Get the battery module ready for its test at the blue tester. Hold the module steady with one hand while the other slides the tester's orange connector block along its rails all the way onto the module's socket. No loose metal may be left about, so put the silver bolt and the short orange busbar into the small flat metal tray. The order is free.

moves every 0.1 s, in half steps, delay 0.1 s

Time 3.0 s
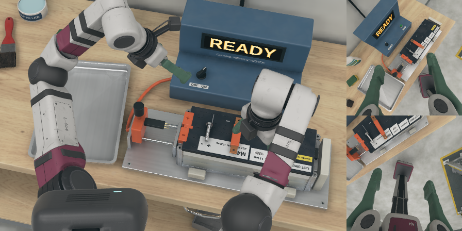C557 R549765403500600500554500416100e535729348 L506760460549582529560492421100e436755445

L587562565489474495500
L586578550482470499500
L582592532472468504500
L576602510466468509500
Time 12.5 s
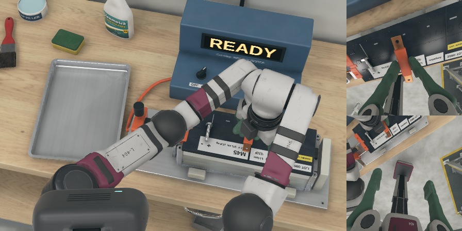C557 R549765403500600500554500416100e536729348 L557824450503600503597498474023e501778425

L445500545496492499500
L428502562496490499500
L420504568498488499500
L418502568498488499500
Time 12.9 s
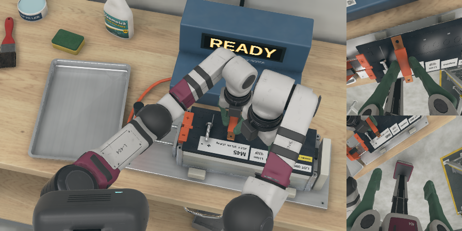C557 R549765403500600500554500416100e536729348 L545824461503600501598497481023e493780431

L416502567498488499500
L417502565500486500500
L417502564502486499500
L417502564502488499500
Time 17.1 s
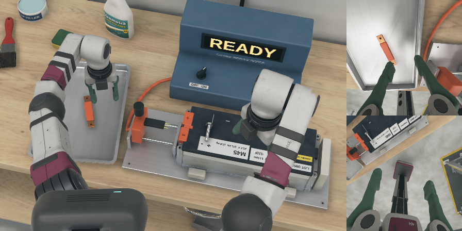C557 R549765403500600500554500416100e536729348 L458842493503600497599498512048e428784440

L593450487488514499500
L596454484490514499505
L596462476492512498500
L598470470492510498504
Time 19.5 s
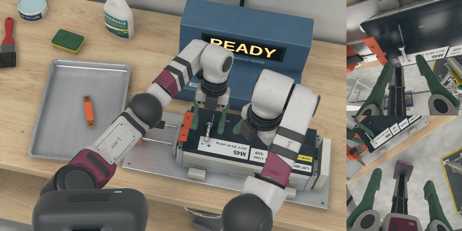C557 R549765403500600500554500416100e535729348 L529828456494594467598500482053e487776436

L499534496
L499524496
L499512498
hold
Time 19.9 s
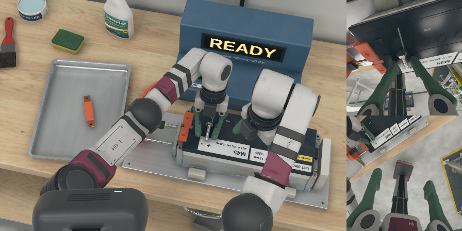C557 R549765403500600500554500416100e536729348 L529835455493594467598500481029e487780435

hold
L500504500500500500471
hold
hold
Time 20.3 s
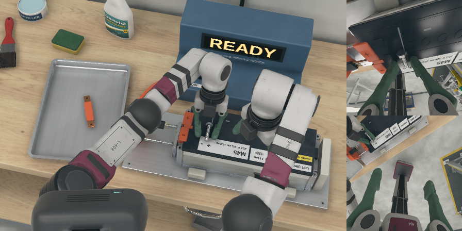C557 R548765403500600500554500416100e536729348 L529835455494594467598500481029e487780435

hold
hold
hold
hold
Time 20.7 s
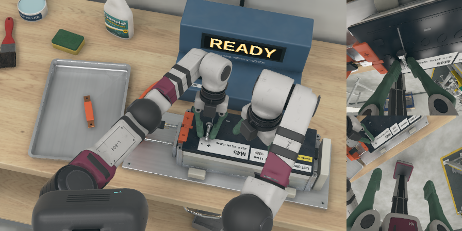C557 R549765403500600500554500416100e536729348 L529835455494594467598500481013e487780435

hold
hold
hold
L500498500
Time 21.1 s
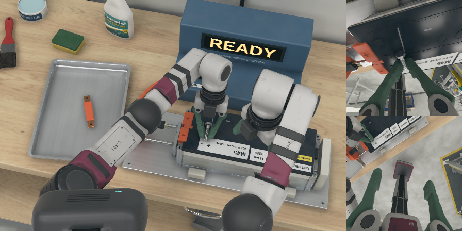C557 R549765403500600500554500416100e536729348 L529835455494594467598500481008e487780435

L499486502
L501468504
L501450504
L501442504
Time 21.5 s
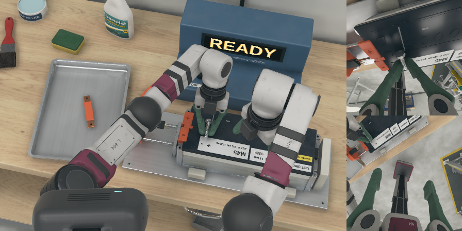C557 R549765403500600500554500416100e536729348 L529830456494594467598500481008e487779435

L501462502
L500486500
hold
hold
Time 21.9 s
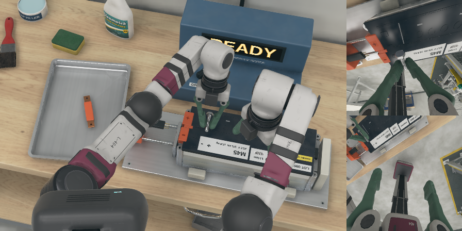C557 R549765403500600500554500416100e535729348 L529824456494594467598500481008e487775436

L492502512499494498500
L480504525500488494500
L465506542501480490500
L450510556503472488500
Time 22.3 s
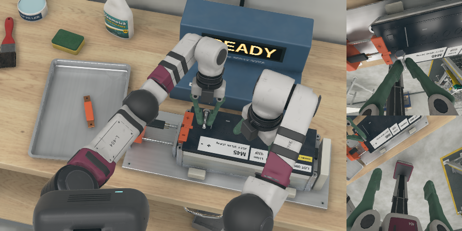C557 R549765403500600500554500416100e536729348 L527825460499594466599497487008e485775437

L436508563501468488500
L428504562501466490500
L423500559502464492500
L419498556502464494500
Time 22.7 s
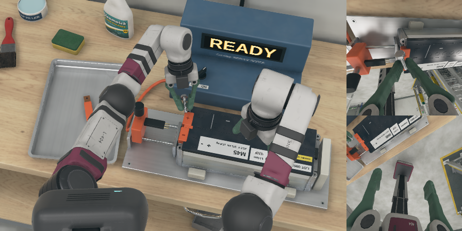C557 R548765403500600500554500416100e536729348 L512826474514594469599489513008e471777443

L415498548502466494500
L413498543501466496500
L410498537499464498500
L406500529498464499500
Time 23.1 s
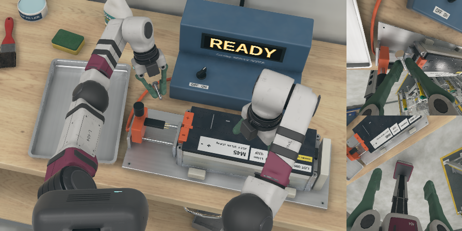C557 R549765403500600500554500416100e536729348 L493826485526593475591485538008e455778445

L403504518496466499500
L400510507494466500500
L401520496493466502500
L406532487493468504500
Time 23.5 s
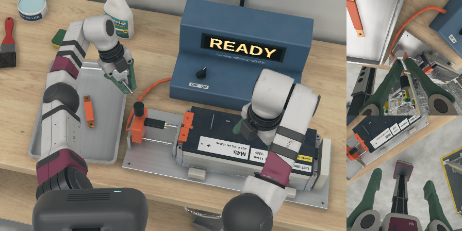C557 R549765403500600500554500416100e536729348 L472827488532593480577487562008e437778444

L411542478493468504500
L414548475492468506500
L417552472492470506500
L419556470494470507500
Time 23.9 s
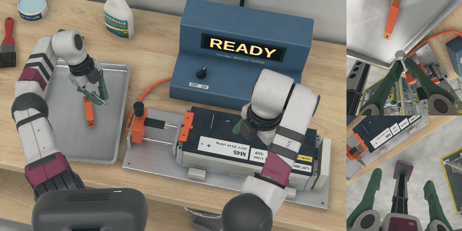C557 R548765403500600500554500416100e536729348 L452837484533593482560494580008e419780438

L422560469496470507500
L426562468496472505500
L436564471497474503500
L448564477499478504500
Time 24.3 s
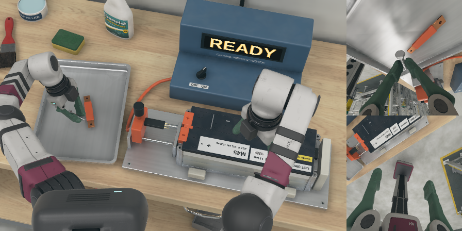C557 R548765403500600500554500416100e536729348 L435851477533593486541499591008e406782430

L473556486499488504500
L493546494
L504530499
L504516499502500501518
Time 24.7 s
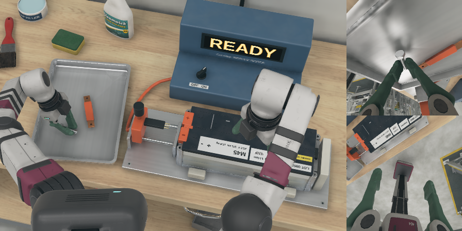C557 R548765403500600500554500416100e536729348 L430862475533594488534500594008e405789426

L502506499
hold
hold
hold
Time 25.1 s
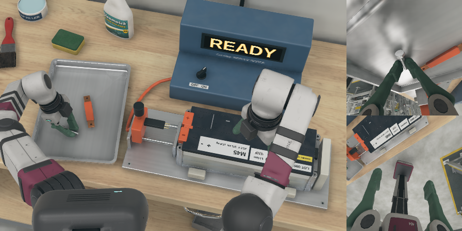C557 R549765403500600500554500416100e536729348 L430864475532594489534500594011e405790426

L500500500
hold
hold
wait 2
R506508508507508506500e518518497 L498480499
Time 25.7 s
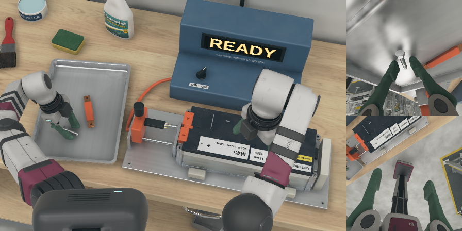C557 R549765403500600500554500416100e536729348 L430864475532594489534500594026e405790426

R511520518515516515486 L500458500498500499507
R521534529524526524500 L516434501497502497500
R527546537530538532471 L537416500494502492513
R526552539530546534500 L554412499493502490500
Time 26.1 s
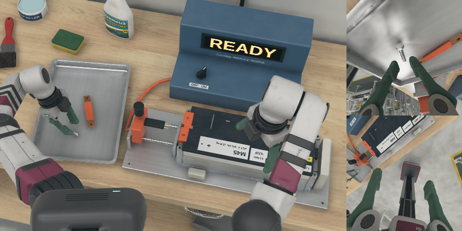C557 R550769407491599511543514411100e543738347 L431855475533593488534500594026e403784426

R520554537526548532460 L565414498491504487515
R515556534522550533462 L570416497492504485500
R514556531519552535460 L570420497492502485506
R513556529517552536463 L572422496492502483500
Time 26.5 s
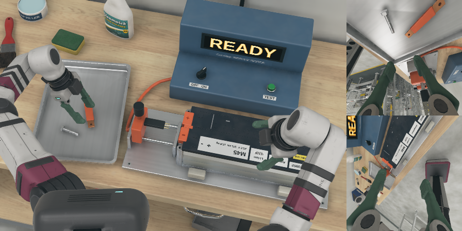C557 R555781415475590536502538407078e552758344 L445836475541589482537502593045e403773430

R513558527515552535460 L576420495492502483509
R516558525513552535466 L579424494494502484500
R516556525512552537460 L582430490497502482505
R514556525512552537500 L585452485497500482500
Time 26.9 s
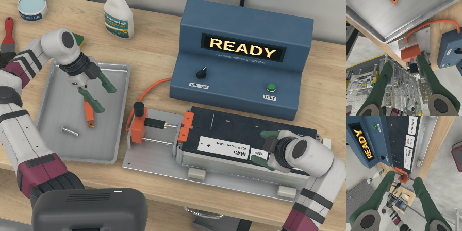C557 R558794421471577557455542421042e554777340 L461819474550583477538503592058e407767433

R514556525513552535467 L584482483496498484500
R514556525513552535500 L567530484499500489500
R514558525512552537500 L546570486500500494500
R516562525512552537500 L527572491
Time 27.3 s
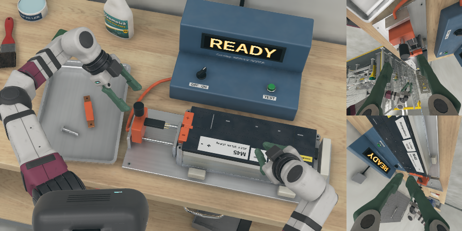C557 R562806427478564574418529450006e550792336 L479815470558577475539501592060e412773435

R515566527512552537500 L514552494
R516574530511546532500 L506526495
R514576529511538528500
R510560522506522516500
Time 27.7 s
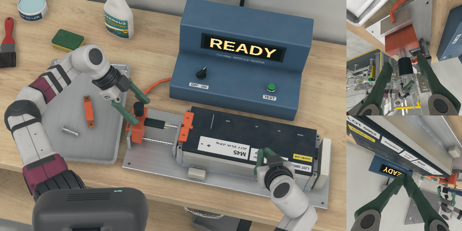C557 R565821433492552585401506487000e543802334 L483827469559576475538500592060e415783435

R506538514
R504518507501502498500
R501504502
R498500499
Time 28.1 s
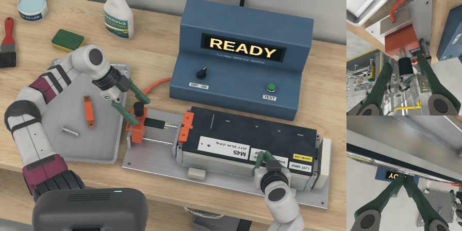C557 R567830437497549587400499497000e542802335 L483827469559577475538500592060e414783435

hold
hold
hold
R500510506 L500500500500500500486
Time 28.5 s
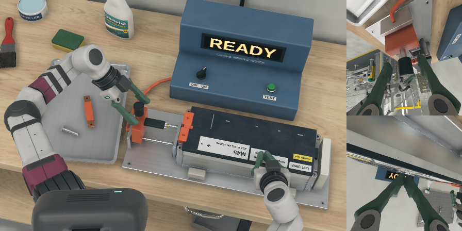C557 R567830437497549587400500497000e542802335 L483827468559577475538500592060e414783435

R501520511
R502524507
R501522502
R501516498498502499500
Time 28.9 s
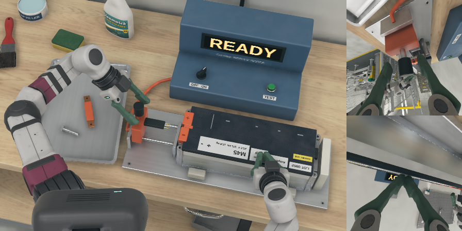C557 R567834438497549587400500497000e542799338 L483827468559577475538500592060e414783435

L503502503500500500460
L503502503500500500460
L503502503500500500460
L502500501499500502465
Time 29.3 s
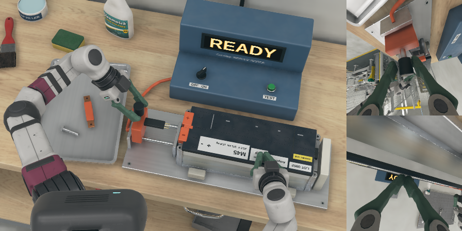C557 R567834438498549587400500498000e542798338 L483827469560576476538499592033e415783435

hold
R502516499
R501516498
R501516498
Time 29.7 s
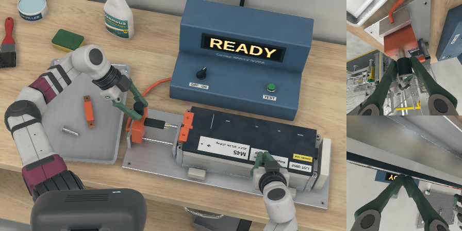C557 R567834439498549587400500497000e542798338 L483827469560577476538499593029e415784435

hold
hold
L506500495
L514500494
L525500493
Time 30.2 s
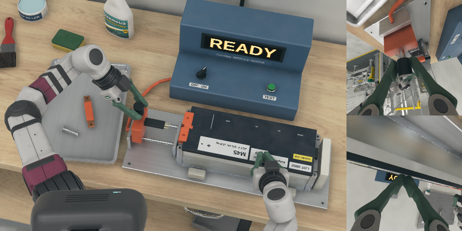C557 R567834439498549587400500498000e542798338 L483827469559577476538499593029e415784435

L536500490
L538500490
L536500490
L534500491
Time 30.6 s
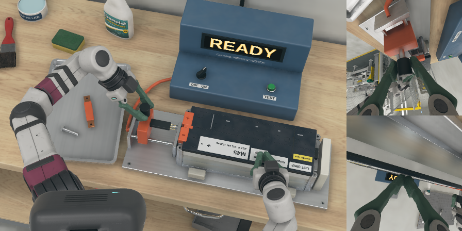C557 R567834439498549587400500498000e542798338 L488827468559577476538499593028e418786436

L531500492
L527500491
L525500493
L525500493
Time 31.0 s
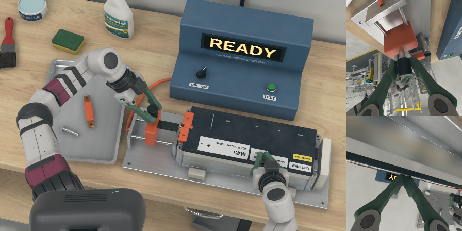C557 R567834439498549587400500498000e542798338 L493827467559577476538499593028e422788436

L523500492
L518500495
hold
hold
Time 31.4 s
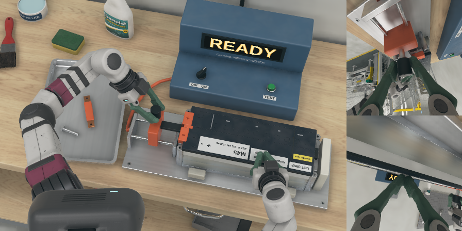C557 R567834439499549587400501498000e542798338 L495827466559578476538499593028e423789437

L512500495
L505500497499500498521
L503500497
hold
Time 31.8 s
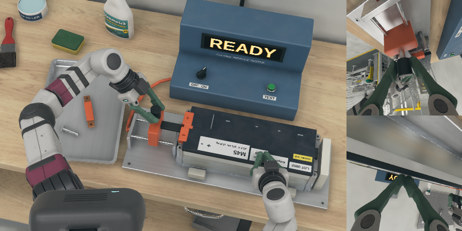C557 R567834439498549587400500498000e542798338 L495827466559577476538499593028e423789436

hold
L502500501498500499500
L501500502
R501514496498498501540 L501500504500500500530
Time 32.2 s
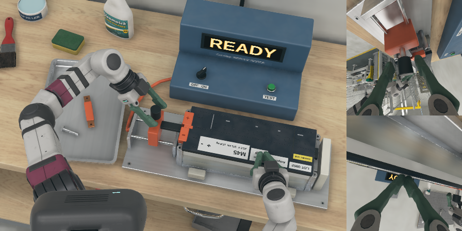C557 R567834439498549587400500498000e542798338 L495826466560576475538500592050e422789436

R504500493498500499540 L494488507
R508482486500500500540 L487468509499500502500
R508458467503496503540 L476442510
R502444449505492504540 L466422509499502502500
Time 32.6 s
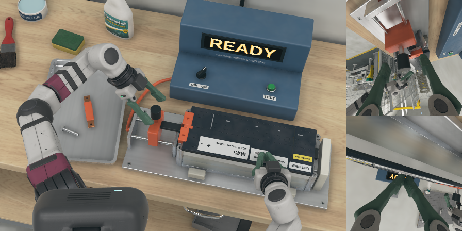C557 R568831437497549587400500497002e542801336 L493822468559577475538500592075e421786437

R501438438504494501540 L462414510
R499436437500498500540 L463416512
R502450449498500499540 L474436511
R502466465500500500540 L483460508
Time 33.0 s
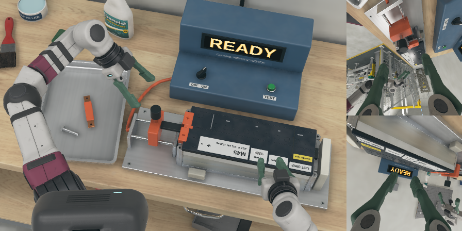C557 R568817424495547588400500495036e542810327 L485803470558577475539501592080e416771438

R501484484500500500539 L493482504
R501494496 L499496502
hold
hold
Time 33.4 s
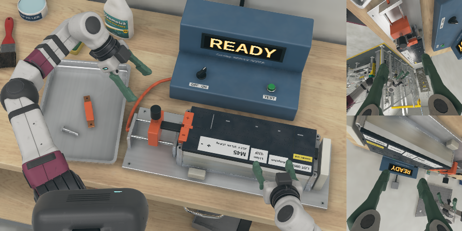C557 R568814421495547588400500495072e542812325 L484800471558577475539501592080e416767438

hold
hold
hold
hold
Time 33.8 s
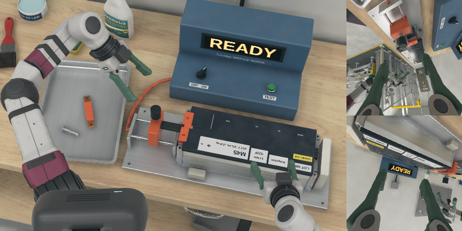C557 R568814421495547588400500495080e543811325 L484800471558577475539501592080e416767438

hold
hold
hold
hold
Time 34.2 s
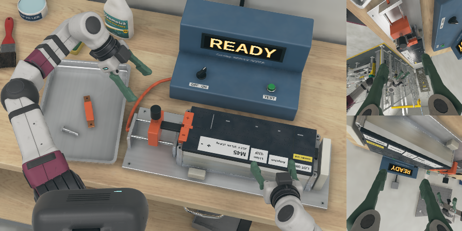C557 R568814421495547588400500495080e543811325 L484800471558577475539501592080e416767438

done
